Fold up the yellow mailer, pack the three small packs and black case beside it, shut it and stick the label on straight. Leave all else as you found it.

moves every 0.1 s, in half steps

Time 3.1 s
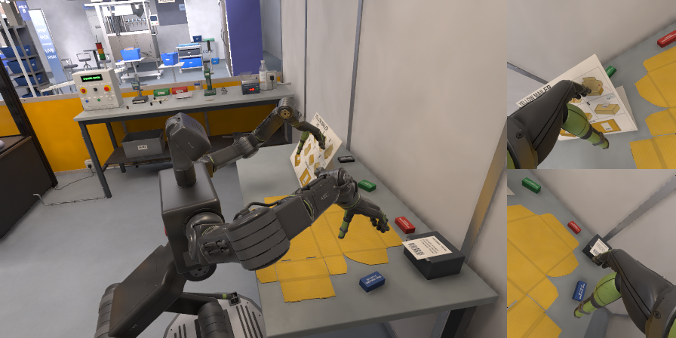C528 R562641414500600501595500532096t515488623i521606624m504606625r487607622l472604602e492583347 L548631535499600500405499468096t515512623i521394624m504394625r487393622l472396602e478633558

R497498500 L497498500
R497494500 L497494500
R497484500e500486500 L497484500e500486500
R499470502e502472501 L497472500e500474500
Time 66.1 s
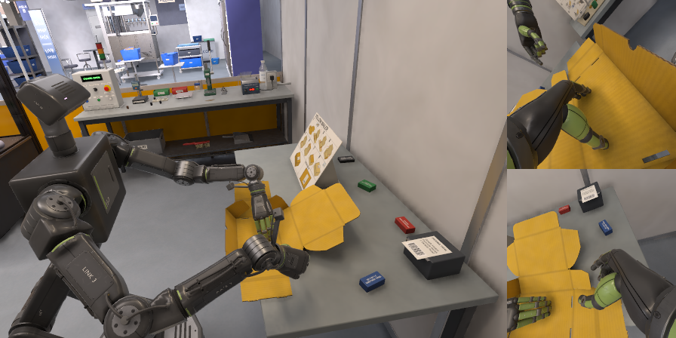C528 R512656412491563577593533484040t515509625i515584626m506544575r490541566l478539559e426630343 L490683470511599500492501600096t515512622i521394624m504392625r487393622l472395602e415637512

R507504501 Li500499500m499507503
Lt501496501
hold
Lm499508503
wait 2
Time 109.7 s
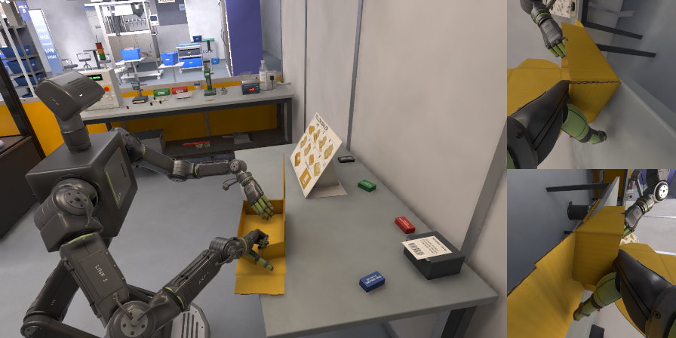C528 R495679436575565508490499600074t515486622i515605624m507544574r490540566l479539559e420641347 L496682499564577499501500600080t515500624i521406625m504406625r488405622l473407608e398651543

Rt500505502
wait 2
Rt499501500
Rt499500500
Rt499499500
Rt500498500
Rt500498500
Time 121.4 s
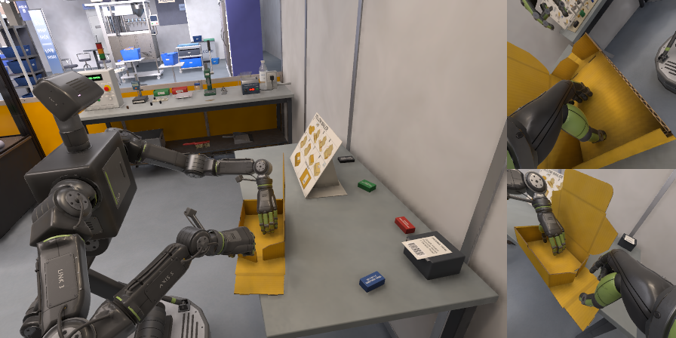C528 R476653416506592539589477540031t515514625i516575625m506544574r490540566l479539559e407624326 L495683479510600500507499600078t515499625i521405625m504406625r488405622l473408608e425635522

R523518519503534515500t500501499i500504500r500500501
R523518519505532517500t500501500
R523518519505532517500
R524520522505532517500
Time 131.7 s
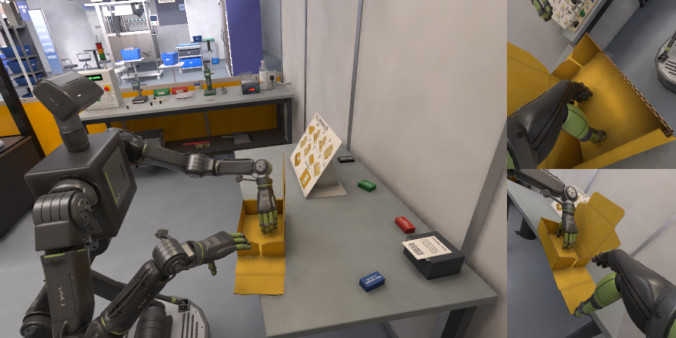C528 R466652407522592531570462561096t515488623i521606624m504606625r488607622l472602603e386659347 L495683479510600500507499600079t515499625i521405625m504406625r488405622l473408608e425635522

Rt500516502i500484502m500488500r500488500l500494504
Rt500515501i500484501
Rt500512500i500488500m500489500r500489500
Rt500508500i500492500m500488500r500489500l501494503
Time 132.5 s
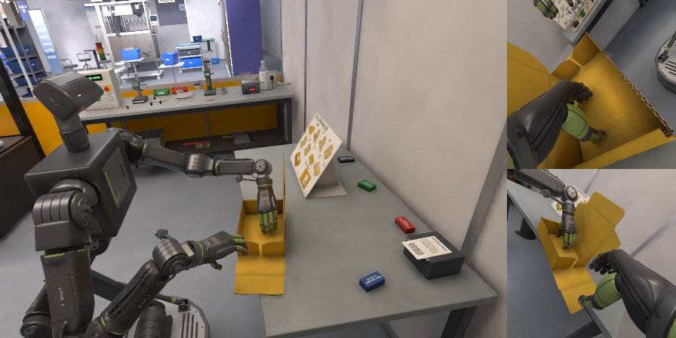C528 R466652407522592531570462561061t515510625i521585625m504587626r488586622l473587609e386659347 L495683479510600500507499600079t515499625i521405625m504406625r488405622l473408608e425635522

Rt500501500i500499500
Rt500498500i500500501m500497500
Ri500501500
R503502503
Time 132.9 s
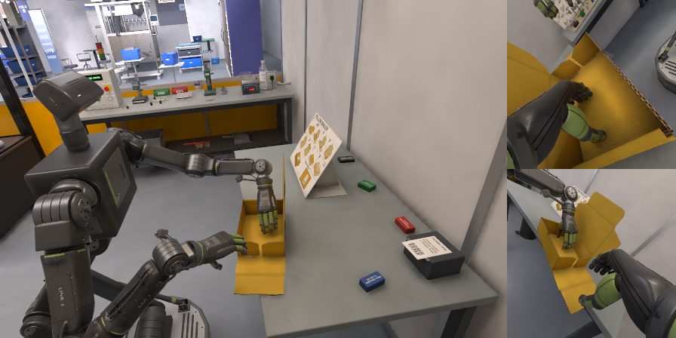C528 R466652407522592531570462561060t515510625i521584626m504585626r488585622l473587609e386659347 L495683479510600500507499600079t515499625i521405625m504406625r488405622l473408608e425635522

R492520509504490495500
R478546518510480490500e440516513
R468568523515478484500e417522523
R465580521518480481500e408518528
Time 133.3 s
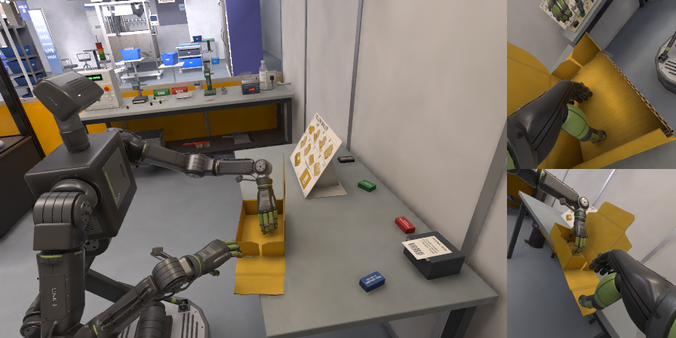C528 R461662411526587542558451566060t515509625i521584625m504584626r488585622l473587609e375662349 L495683479510600500507499600079t515499625i521405625m504406625r488405622l473408608e425635522

R468586510518492478500e400516537
R472590500516506477500e393512552
R475588493515516479500e401510564
R479582491515520479500e414508574
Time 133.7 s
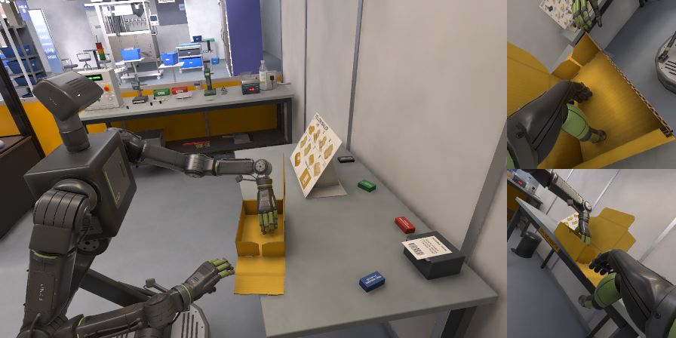C528 R455680411542575551552434555060t515509625i521584625m504584626r488585622l473587609e354664360 L495683479510600500507499600079t515499625i521405625m504406625r488405622l473408608e425635522

R485576490511524480500e433508577
R491574492507526482500e450504568
R503566497501530486500e467504556
R516554500496532492500e481504552
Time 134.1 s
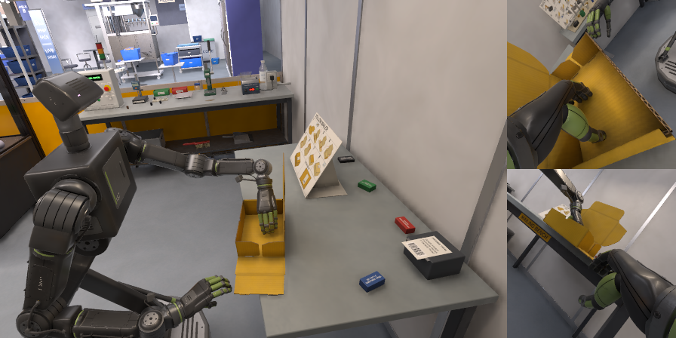C528 R455695409561567543553426540060t515509625i521584625m504584626r488585622l473587609e342666375 L495683479510599500507499600079t515499625i521405625m504406625r488405622l473408608e425635522

R527538501494526495500e501508534
R540524502494518498500e519512518
R548512498497510500500e533514504
R551500498e539514493
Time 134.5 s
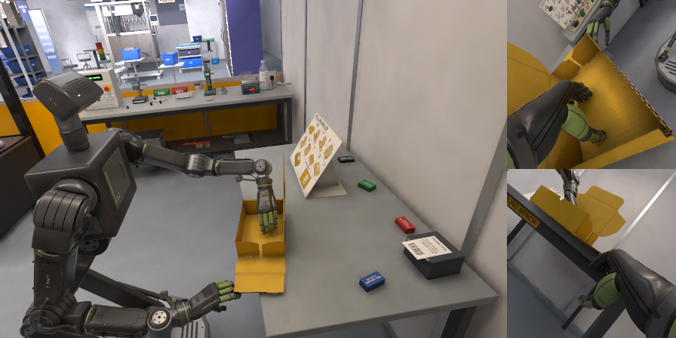C528 R462699409566567534557426536060t515509625i521584625m504584626r488584622l473587609e346668380 L495683479510599500507499600079t515499625i521405625m504406625r488405622l473408608e425635522

R537482499e526506480
R517466501e508496468
R506454499e497488456
R503450497e498486449
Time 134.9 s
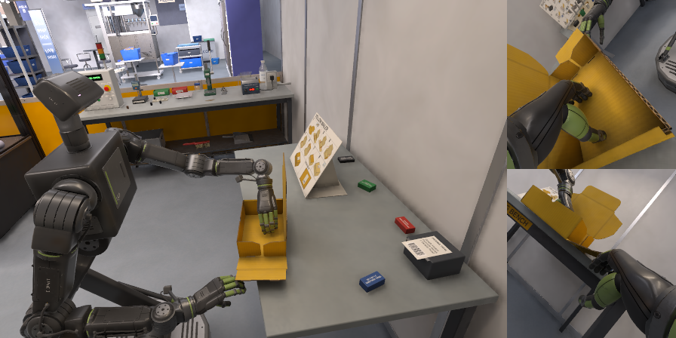C528 R466692408566567533557426536059t515509625i521584625m504583626r488584622l473587609e349668374 L495683479510599500507499600079t515499625i520405624m504406625r488405622l473408608e425635522

R502444494e500482443
R501442493m500502500e502480440
R501458496m500502499e503486458
R503482500501500498500e503494484
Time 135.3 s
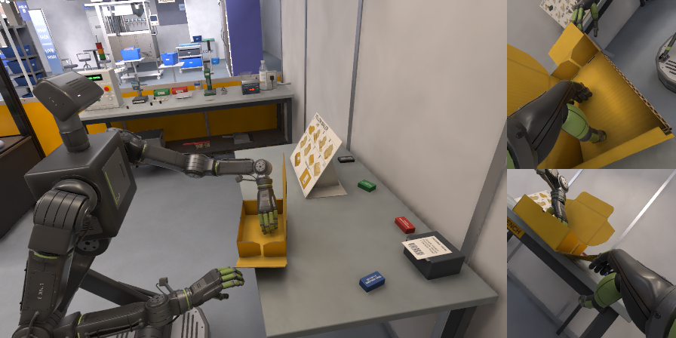C528 R466682406566567534557426536060t515509625i521584625m504584625r488585622l473587609e349664362 L495683479510599500507499600079t515499625i520405624m504406625r488405622l473408608e425635522

Re501498498
hold
R504500501
R511476506499494504500e514502489
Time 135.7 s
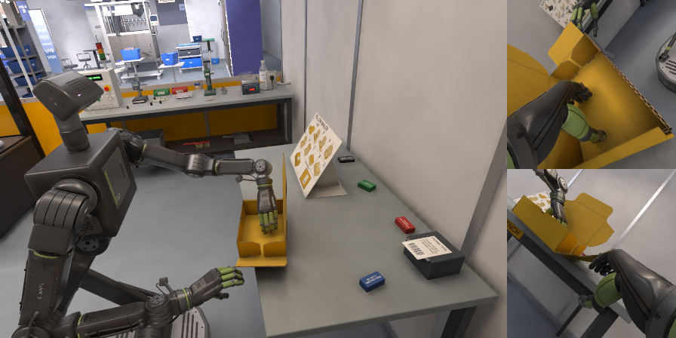C528 R466682407567566534556425535060t515509625i521584625m504585625r488585622l473587609e349664362 L495683479510599500507499600079t515499625i520405624m504406625r488405622l473408608e425635522

R518446512501486511500e535504482
R523430516503482515500m501501501
R525428517505482517500
R523434529502482520500i500501500m500500501
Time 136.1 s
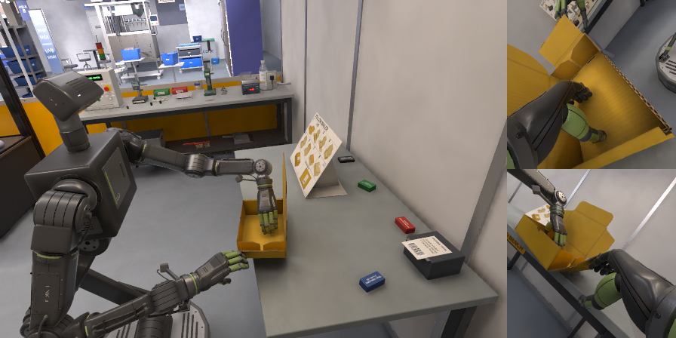C528 R470667410554572544559431542060t515509625i521583626m505586626r488585622l473587609e359665359 L495683479510599500507499600079t515499625i520405624m504406625r488405622l473408608e425635522

R524442543501480524500m500499500
R527450550500478528500
R525454551497478529500i500502500
R525464549494478529500
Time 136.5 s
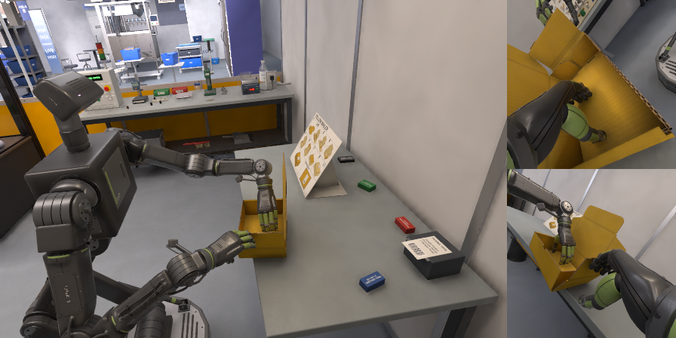C528 R473657421531581549564444553060t515509625i521583626m504585625r488585622l473587609e380666357 L495683479510599500507499600079t515499625i520405624m504406625r488405622l473408608e425635522

R526474547492478529500i501502500
R527482545490478528500i501502500
R527486543489480527500
R528492538485478524500i500502500
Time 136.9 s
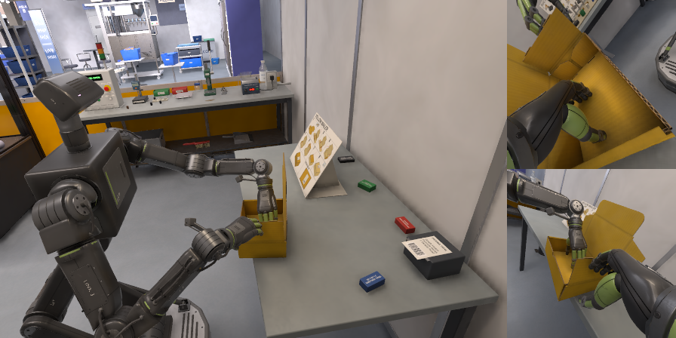C528 R477654429508588546564460566060t515509625i521584626m504585625r488585622l473587609e404660358 L495683479510599500507499600079t515499625i520405624m504406625r488405622l473408608e425635522

R529496534481478520500
R530502530479476516500i500503500
R529506528481472510500
R530510527482470503500
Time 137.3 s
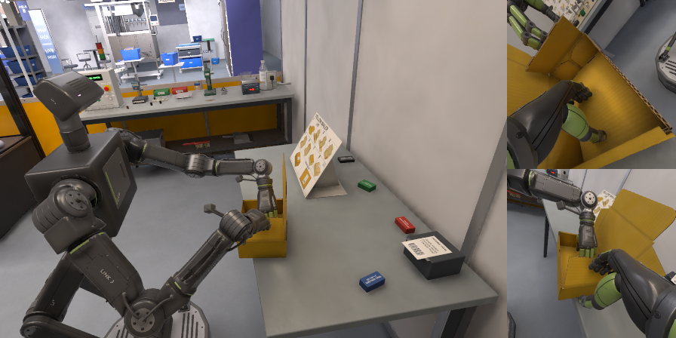C528 R482654435489594533554478581060t515509625i521583625m504585625r488585622l473587609e422652364 L495683479510599500507499600079t515499625i520405624m504406625r488405622l473408608e425635522

R528514526483470496500
R524516522489472488500
R517518517498476477500i500505500
R511518512506482471500
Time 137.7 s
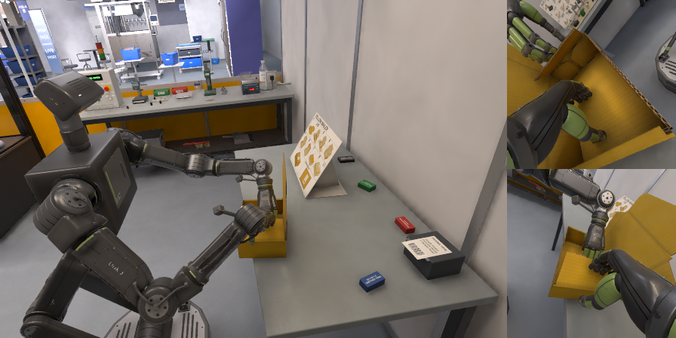C528 R487657439492597523533481592060t515509625i522584626m504585625r488585622l473587609e429648369 L495683479510599500507499600079t515499625i520405624m504406625r488405622l473408608e425635522

R507518508510486469500i499504499
R505516504511488468500
R505516504511488468500
R505520507508486468500
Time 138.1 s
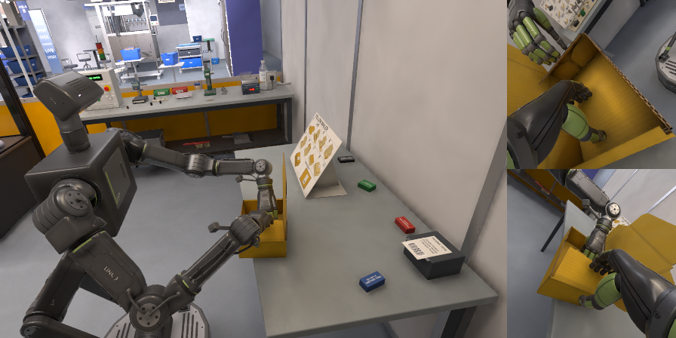C528 R489660440515594532516466593061t515509625i521586625m504585625r488585622l473587609e423652367 L495683479510599500507499600079t515499625i520405624m504406625r488405622l473408608e425635522

R507524508505486468500
R509532508496490479500i500500501
R511542509489494491500
R512544504501496498500i500498501
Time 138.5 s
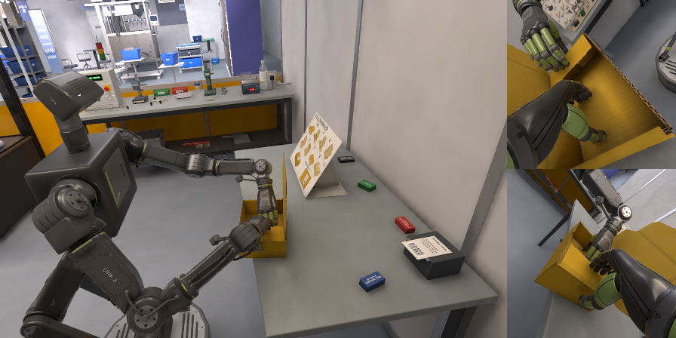C528 R490667442525592531504467594062t515509625i521587625m504585625r488585622l473587609e420655367 L495683479510599500507499600079t515499625i520405624m504406625r488405622l473408608e425635522

R511544496520498501500i500497501
R512542489532500502500i500497500
R512538489534500502500m499499500
R508526493524500502500i500496500
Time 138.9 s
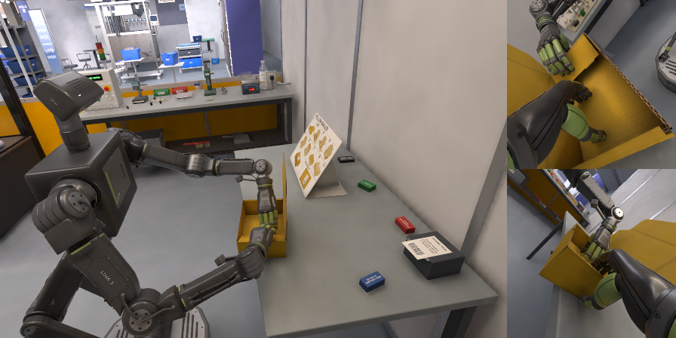C528 R492675441523583551504447585062t515509625i521587625m504585625r488585622l473587609e415659369 L495683479510599500507499600079t515499625i520405624m504406625r488405622l473408608e425635522

Ri500496500
Ri500496500
Ri500496500
Rt500503500i500498500m500499500r500497500l500495500
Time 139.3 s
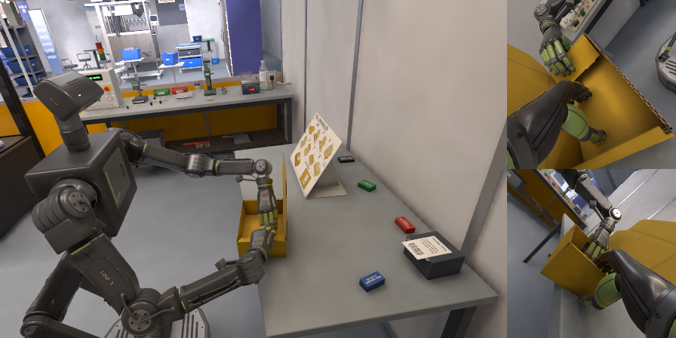C528 R492675441523582553504445583061t515509625i521586625m504585625r488585622l473587609e414660370 L495683479510599500507499600079t515499625i520405624m504406625r488405622l473408608e425635522

R504502498494500501500t500504500i499500500r500495500l500494500
R506502499486500501500m501500500l500494500
R506504499482500503500t500504500r500499500l500494500
R506504499480502502500t500504500l500494500
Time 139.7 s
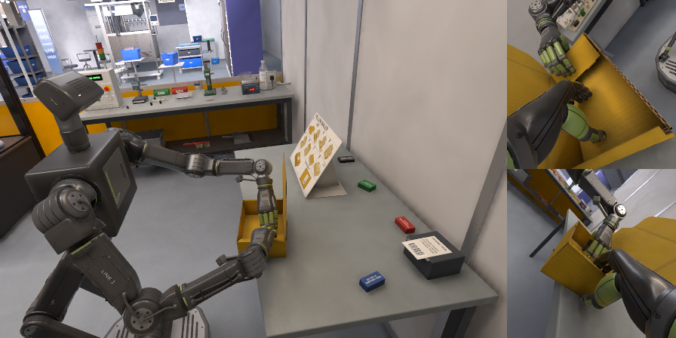C528 R493676440523586545504453588058t515514625i521587625m505586625r488582622l473578609e416658369 L495683479510599500507499600079t515499625i520405624m504406625r488405622l473408608e425635522

R506504499480502502500t500504500l500494500
R506504499479500504500t500504500i501500500m499500500l500494500
R506504499479500504500t500504500l500495500
R504504501482500503500t500504500l500499500
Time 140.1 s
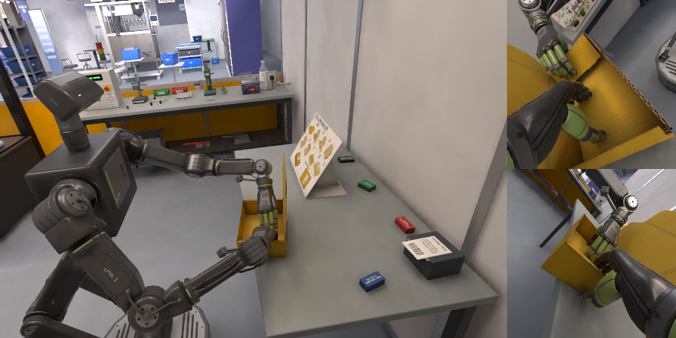C528 R493676440522592532504466594053t515518625i521587625m504586625r488582622l473573609e420655369 L495683479510599500507499600079t515499625i520405624m504406625r488405622l473408608e425635522

R504506501482500503500t500504500l500501500
R504506498480500502500t500504500
R504506498479500504500t500504500
R504504501481502505500t500504500
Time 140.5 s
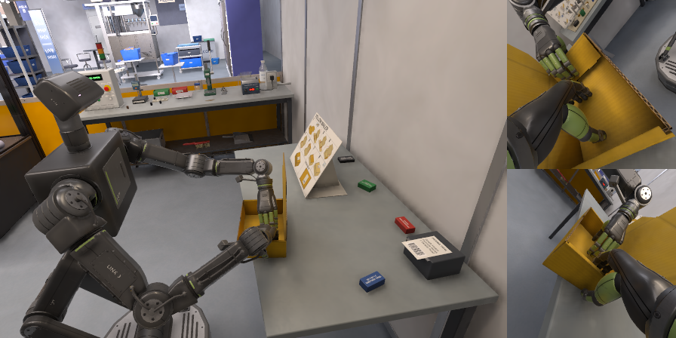C528 R494677440520596519504479598049t515523625i521588625m504586625r488582622l473574609e424653369 L495683479510599500507499600079t515499625i520405624m504406625r488405622l473408608e425635522

R504504501482502503500t500504500
R504504501480500502500t500504500
R504504501480500502500t500504500
R504504501482500503500t500504500
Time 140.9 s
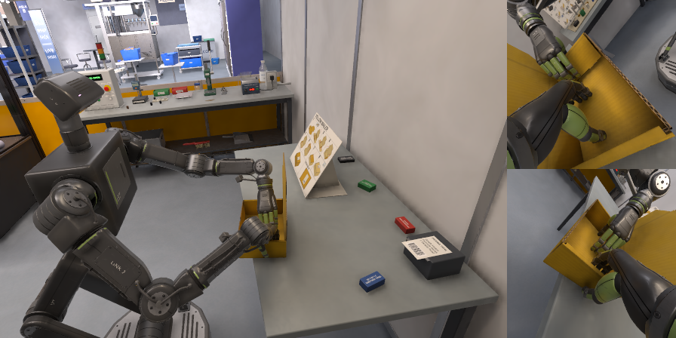C528 R494678439519598506505493600044t515527625i522587625m504586625r488582622l473574609e427650371 L495683479510599500507499600079t515499625i520405624m504406625r488405622l473408608e425635522

R504504501482500503500t500504500
R504504501480500502500t500504500
R504504501482500500500
R504504501482500500500t499503500
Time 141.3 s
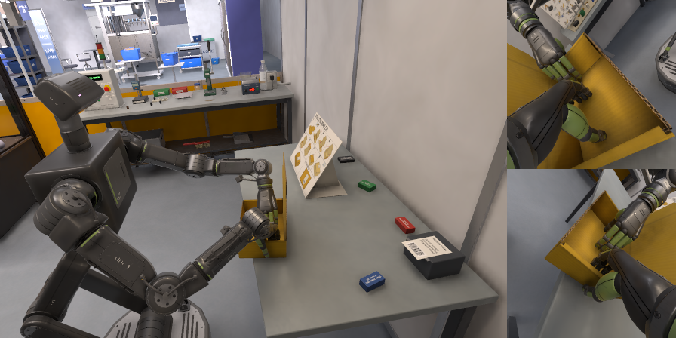C528 R495678439518598494505505600040t516531625i522588625m504586625r488582622l473574609e431647373 L495683479510599500507499600079t515499625i520405624m504406625r488405622l473408608e425635522

R504504501482500503500t499504500
R504504501482500503500
R504502501486500501500t500504500
Rt501509496i499493500m500497499r500498500l500509500
